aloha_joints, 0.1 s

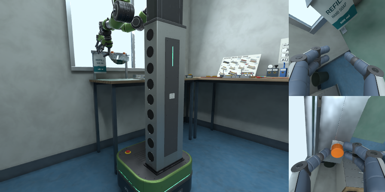R joints -29 37 64 2 -60 -167, 661 132 1110, -6 17 -98, -94 -33 0, 28, tips 0 -23 146, 12 22 147, -12 22 146. L joints -5 -21 121 18 -80 44, 465 183 1046, 73 15 -66, -39 -70 -59, 32, tips 0 25 146, 12 -24 147, -12 -24 147. Torso joints 836. Base. Camera -779 665 864, 79 -59 -15, -60 -80 -1
[-0.091, -0.358, 2.108, 0.316, -1.395, 0.772, 0.25, 0.000, 0.025, 0.146, 0.012, -0.024, 0.147, -0.012, -0.024, 0.147, -0.507, 0.648, 1.118, 0.027, -1.048, -2.912, 0.22, 0.000, -0.023, 0.146, 0.012, 0.022, 0.147, -0.012, 0.022, 0.146, 0.836, 0.000, 0.000, 0.000]

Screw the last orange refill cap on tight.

[-0.091, -0.358, 2.108, 0.316, -1.395, 0.772, 0.25, 0.000, 0.025, 0.146, 0.012, -0.023, 0.146, -0.012, -0.024, 0.147, -0.515, 0.646, 1.123, -0.019, -1.051, -2.844, 0.19, 0.000, -0.021, 0.146, 0.012, 0.020, 0.147, -0.012, 0.021, 0.146, 0.836, 0.000, 0.000, 0.000]
